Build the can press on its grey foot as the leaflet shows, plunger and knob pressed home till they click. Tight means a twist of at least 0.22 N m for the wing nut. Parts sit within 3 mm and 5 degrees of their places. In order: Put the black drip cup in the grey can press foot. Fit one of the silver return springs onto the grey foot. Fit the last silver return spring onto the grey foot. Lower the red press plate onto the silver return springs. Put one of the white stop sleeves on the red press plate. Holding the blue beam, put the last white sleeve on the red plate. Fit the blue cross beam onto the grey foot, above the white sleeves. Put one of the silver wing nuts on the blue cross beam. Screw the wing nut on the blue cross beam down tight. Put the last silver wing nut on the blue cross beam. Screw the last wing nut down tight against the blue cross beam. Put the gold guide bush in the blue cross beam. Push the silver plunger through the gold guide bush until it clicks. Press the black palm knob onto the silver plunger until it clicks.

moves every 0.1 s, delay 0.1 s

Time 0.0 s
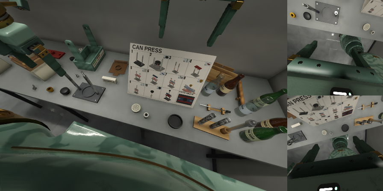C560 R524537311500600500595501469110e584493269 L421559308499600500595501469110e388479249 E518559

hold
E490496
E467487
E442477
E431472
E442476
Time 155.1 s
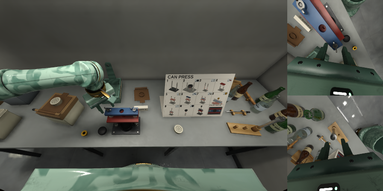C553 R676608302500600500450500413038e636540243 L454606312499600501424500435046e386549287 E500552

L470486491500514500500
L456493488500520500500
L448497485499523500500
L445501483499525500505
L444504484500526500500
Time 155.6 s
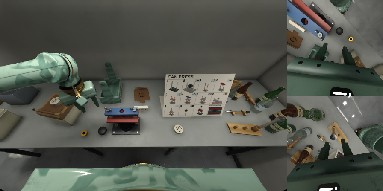C553 R676608302500600500450500413038e636540243 L435599307500600501410500457049e372545272 E500552

L447513485500525500500
L453525486500523500500
L463538489500517500500
L476549494500508501500
L489555497500502501503
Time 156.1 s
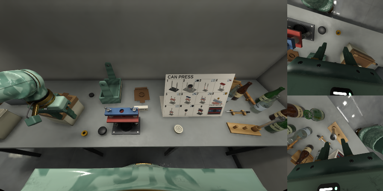C553 R676608302500600500450500413038e636540243 L409610300501600500400501498054e362544246 E500552

L497557499
L500556499
L501551500
L501542500
L501531500
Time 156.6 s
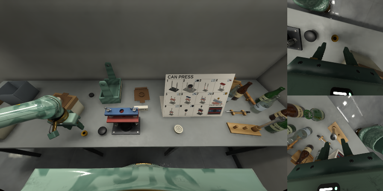C553 R676608302500600500450500413038e636540243 L405640299499600499400499500057e364553250 E500552

L502518500501500499500
L502507500
hold
hold
hold
hold
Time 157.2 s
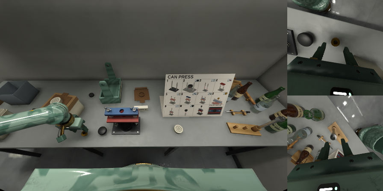C553 R676608302500600500450500413038e636540243 L406649299500600500400500500057e365557252 E500552

L499508499
L499516498500499500500
L500519498
L500517499
L499514499e503504506
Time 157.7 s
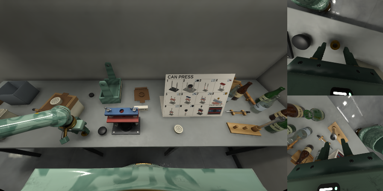C553 R676608302500600500450500413038e636540243 L405656298500600500400500499057e366560253 E500552

L500511499
hold
L500501500
hold
L500500500500500500460
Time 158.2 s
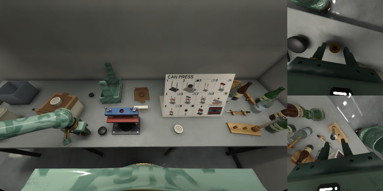C553 R676608302500600500450500413038e636540243 L405660298500600500400500499057e367561254 E500552

L500500500500500500460
L500500500500500500461
hold
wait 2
L500488500
L500474500
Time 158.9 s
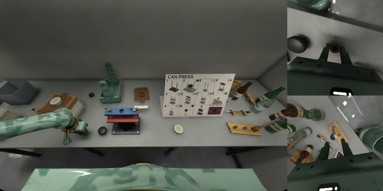C553 R676608302500600500450500413038e636540243 L405659298500600500400500499033e367561255 E500552

L499460500
L500451499
L500444500
L501442500
L505441501
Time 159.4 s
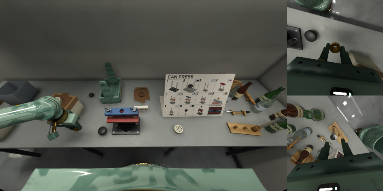C553 R676608302500600500450500413038e636540243 L405634298500600501400500499033e363551248 E500552

L510442502499500501500
L521447503
L532454505
L543463507
L550471509e516500548
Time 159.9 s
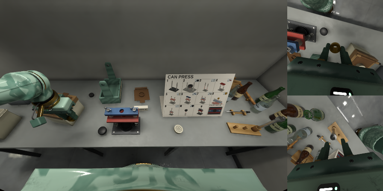C553 R676608302500600500450500413038e636540243 L417606300499600500400499499033e363546250 E500552

L554477510499501500500e522499554
L555481509e529499555
L556483509e535495554
L556483509
L556486509
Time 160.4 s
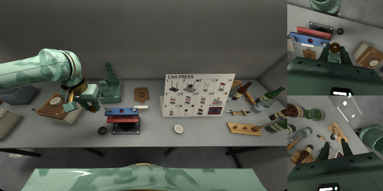C553 R676608302500600500450500413038e636540243 L447595305499600499400499500033e377545278 E500552

L555492509501501499500
L544507507
L530522504
L514526502500500499500
L503522501
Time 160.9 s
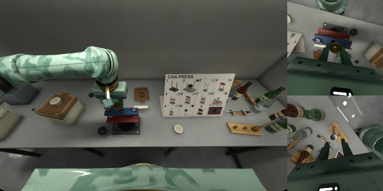C553 R676608302500600500450500413038e636540243 L470598309499600500400499501033e398544297 E500552

L499513500
hold
hold
hold
L500507504
L501514509
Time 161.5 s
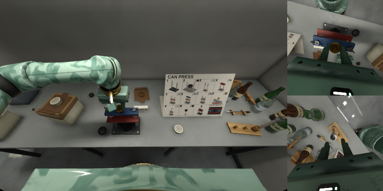C553 R676608302500600500450500413038e636540243 L470602309500600500400500501033e399549297 E500552

L501513508
L500508504
L500505500500501499500
L500503500
L500502500500500500500
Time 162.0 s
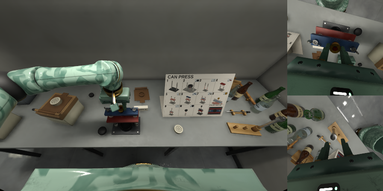C553 R676608302500600500450500413038e636540243 L470608312500600500400500501033e400554297 E500552

L500503500
L500503500
L499503499
hold
hold
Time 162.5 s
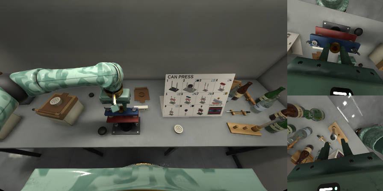C553 R676608302500600500450500413038e636540243 L470610312500600500400500501033e400555296 E500552

hold
L500502500
L500505500500500499500
L501506500
L501504500499499499500
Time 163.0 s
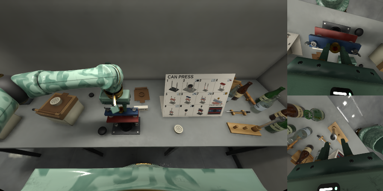C553 R676608302500600500450500413038e636540243 L470612312501600500400501501033e400556296 E500552

L500502499
hold
L500500500
hold
R500501500 L500500500500500500517
R502508501500501500500
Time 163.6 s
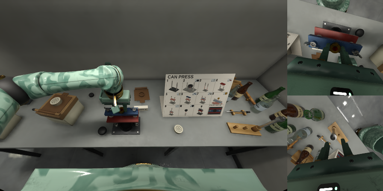C553 R676608302500600500450500413038e636540243 L471613312501600499400501500033e400557296 E500552

R503515503
R502518503499501500500
R501517501 L500498499
R501514499 L499491499
R500511499501500499462 L499485499
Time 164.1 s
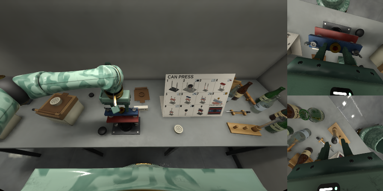C553 R677615303500600499449499414038e635541247 L471612312501600499400501500050e400557296 E500552

L500483499
R500501500 L500485500
L500491500
hold
hold
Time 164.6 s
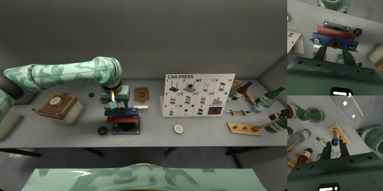C553 R677619303500600500449500414014e635542248 L471605312501600499400501500050e399552297 E500552

hold
hold
R500487499 L492495497499493499503
R499475500 L483490495498484498508
R498467500 L474484492496475497500
R496465500 L468480490494468496505
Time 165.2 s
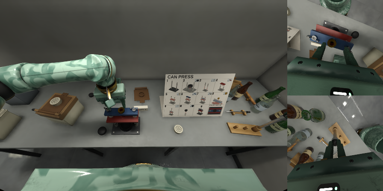C553 R677614303500600499449500414013e635541246 L467603311503600498401503489058e395550294 E500552

R486468501 L464478489493464496500
R474473501500500501500 L463478489493462496506
R458478501 L465481489493461496500
R445481502 L468486490493461496505
R439482502 L472494492493462495500
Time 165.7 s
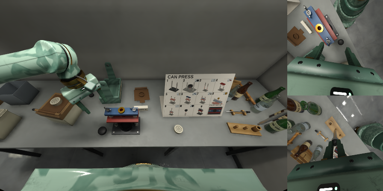C553 R664597304501600499449500414013e637539237 L447591305517598492436505424074e376541277 E500552

R437482502 L476504494493465496500
R437483502 L478524495495478498500
R437483502 L480543495498492499500
R436482502 L487554497
R436482502 L495558499
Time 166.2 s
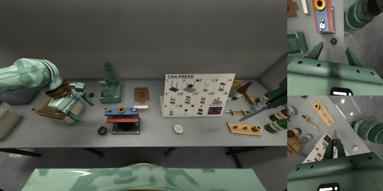C553 R630588305500600500449500414013e637540232 L435604302525597493473500404074e366544260 E500552

R436482502 L499560500501500500500
R437483502e496487526 L501559500
R437483502 L501555499
R436482502500499500500 L501550499
R436483501e486480539 L500539500
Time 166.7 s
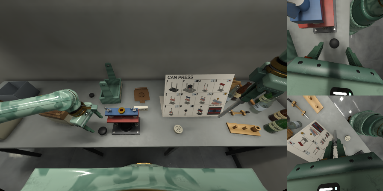C553 R596580307500600500449500414013e636536244 L434637302525597493473500404074e369556262 E500552

R437482502e482477543 L500525501
R438481502e478478544 L500512500
R437482501e472478546
R436483501e466480547
R436482502e462484546
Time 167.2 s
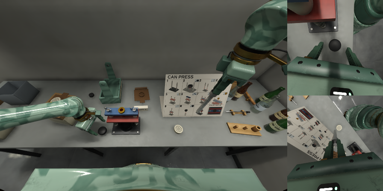C553 R562570308501600500449500414013e625524267 L434645302525597493473500404074e371561264 E500552

R436482502e456485544
R436482502
R436482502500500500500
R436482501 L500500500
R436483501 L500500500
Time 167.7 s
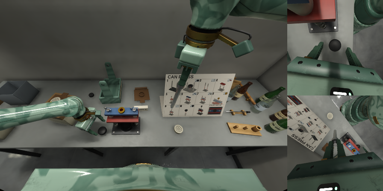C553 R532561309501600499449500414013e601514290 L434645302525597493473500404074e371561263 E500552

R436483502
R436482502
R435482501
R435484501
R437490501
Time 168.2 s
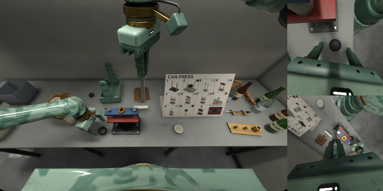C553 R494551310501600499449500414013e569507299 L434645302525597493473500404074e371561264 E500552

R447505501501500501500
R460520500
R478526500
R493524499
R499514499
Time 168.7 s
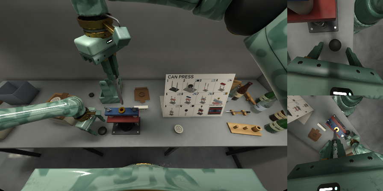C553 R473558311500600500449500414013e545509299 L434645302525597493473500404074e371561264 E500552

R500504499
hold
hold
R496509499
R492519498499500500500
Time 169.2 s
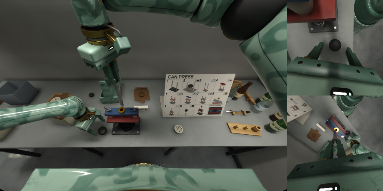C553 R473561311500600500449500414013e545511300 L434645302525597493473500404074e371561264 E500552

R493520498
R496516499
R499512499
R501509499
R501507499
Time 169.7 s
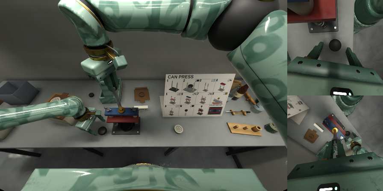C553 R470571310500600499449499414013e543517302 L434645302525597493473500404074e371561264 E500552

R500505500
R500507500
R500510499
R501511499
R501510499
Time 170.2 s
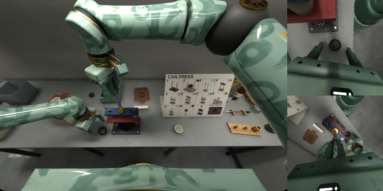C553 R470576310500600499449499414013e543520303 L434645302525597493473500404074e371561264 E500552

R500508499
R500507499e500509502 Le500499500
R500507499
R500507499
R500508499
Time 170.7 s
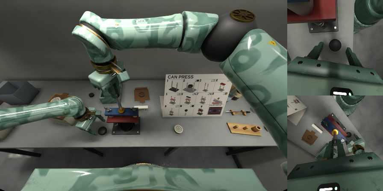C553 R470581310500600499449499414013e543524304 L434645302525597493473500404074e371561264 E500552

R500507499
R501509499
R501512500
hold
hold
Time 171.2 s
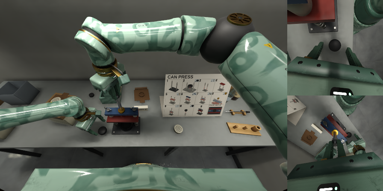C552 R470583311499600500449499414014e543526305 L434646303525597493473500404074e371561264 E500552

R501510499
hold
R500509499
R500506499
R501503499
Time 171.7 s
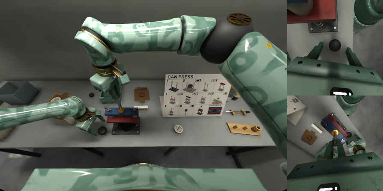C553 R470583311500600500449499414013e543526304 L434646302525597493473500404074e371561264 E500552

R501500499
R500497499
hold
hold
hold
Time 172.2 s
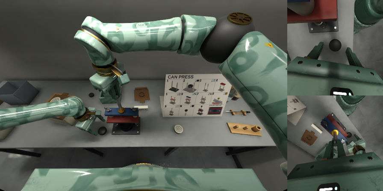C553 R470583310500600499449499414013e543526304 L434645302525597493473500404074e371561264 E500552

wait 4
R501497499
hold
R500499499
hold
hold
hold
R500499499500500500517 L500511498500499500500
L501523497
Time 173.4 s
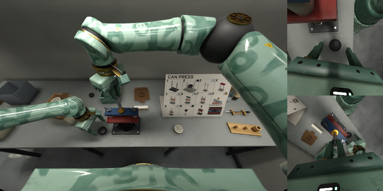C553 R470583311500600499449499414013e543526304 L434645302525597493473500404074e371561264 E500552

L501528497500499500500
R501498500 L500527498500499500500
R501490500 L500522499
R501481499 L500515500500500500460
R500480499 L500507500500500500460
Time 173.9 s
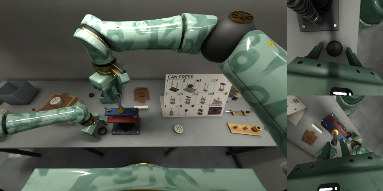C553 R470581310500600499449499414030e543524304 L434659301525597493474500403074e374568265 E500552

R500483500 L500502499500500500460
R500490500 L500501499500500500490
L500501499500500500490
L500501499500500500490
hold
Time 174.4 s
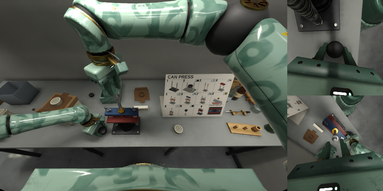C553 R470574311500600499449499414030e543520303 L434661302525597493474500403050e375568265 E500552

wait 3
R504488499 L500488499
R510478499 L500474499
R530481499 L500458500
R549490498 L501447499
R561496499 L501440499
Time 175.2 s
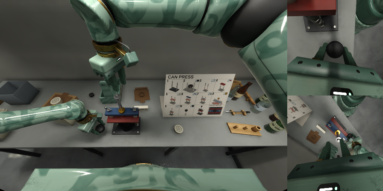C553 R479567310500600500449499414030e550516303 L434647302525597494475500403050e372563264 E500552

R564499499 L501437500
R564501498e561504493 L500437499
R564501498 L500437499
R564501498 L500437500
R564501498 L502437500
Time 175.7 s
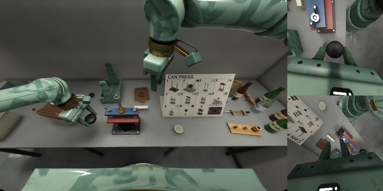C553 R513567310499600500449500414030e583516300 L434614301525597494475500403050e366550259 E500552

R564501498 L507438501
R563501498 L514440502499500501500e505479516
R560501498 L524444505499497501500e512477527
R555501499 L533447508500493500500
R542501499 L540453510500492500500
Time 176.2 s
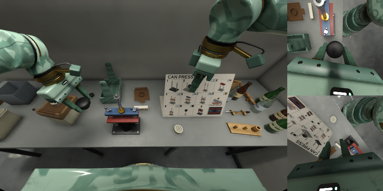C553 R546568310499600500449500414030e612519283 L442582303525597494478500402050e368539264 E500552

R529500499 L545459511500491500500
R515500500 L549464513500490500500
L550471513500490499500
L543489510501492499500
L533508508501495499500
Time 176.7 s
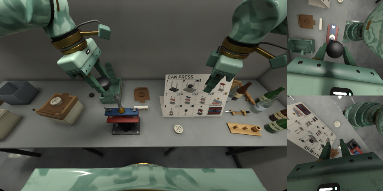C553 R557568309500600500449500414030e620520274 L468562310525597499496500400050e385525285 E500552

L518519504
L505521501500499499500
L499514500
L499505499
hold
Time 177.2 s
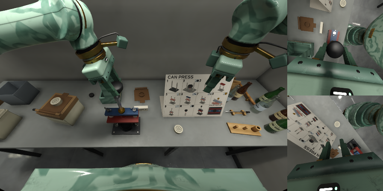C553 R557568309500600500449500414030e620520274 L475570311526597500499500400050e392528292 E500552

R501500499
L499501500
L495506502500500501500
L492512502
L493512502
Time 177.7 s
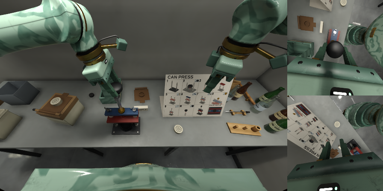C553 R557568309500600500449500414030e620520274 L473572312525597500499500400050e391529291 E500552

L497509501
L499506500
L500505499
L500504499
L500504499
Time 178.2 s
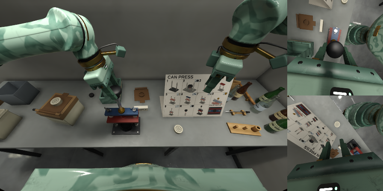C553 R557568309500600500449500414030e620520274 L472577312525597500499500400050e390532291 E500552

L500506500
L500507500
L500507500
L500507499
L499509499
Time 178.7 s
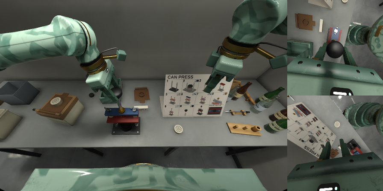C553 R557568309500600500449500414030e620520274 L472580312526597500499500400050e389534291 E500552

L500511500
L500511500
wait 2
L500507500
L500504500
L500501500
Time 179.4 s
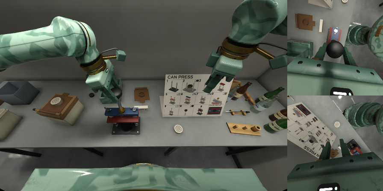C553 R557568309500600500449500414030e620520274 L472580312526597500499500400050e389534291 E500552

L500498500
hold
hold
L500498499501500500518
hold
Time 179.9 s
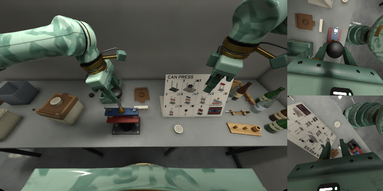C553 R557568309500600500449500414030e620520274 L472580312525597500499500400050e389534291 E500552

hold
hold
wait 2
L500497499
L500487499
L499477500
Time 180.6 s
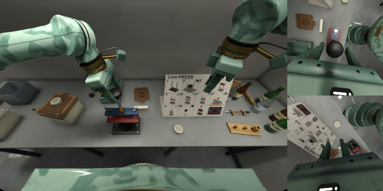C553 R557568309500600500449500414030e620520274 L472579312525597501499501400068e389533291 E500552

L497471500500500501500
L490471499500500502500
L473479497500500506500
L455490496500500511500
L445497495500500514500
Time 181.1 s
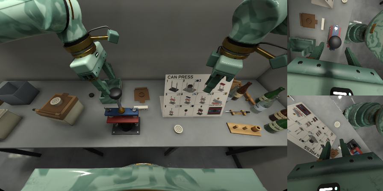C553 R557568309500600500449500414030e620520274 L466566312521598501499501400068e387525287 E500552

L444499495500500514500
L455500496499500511500
L469500497499500508500
L484500499
hold
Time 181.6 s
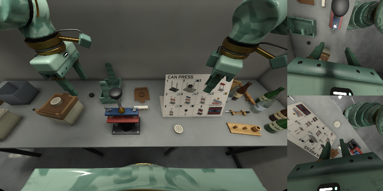C553 R557568309500600500449500414030e620520274 L441565310501600501499501400068e378522276 E500552

hold
hold
hold
hold
hold
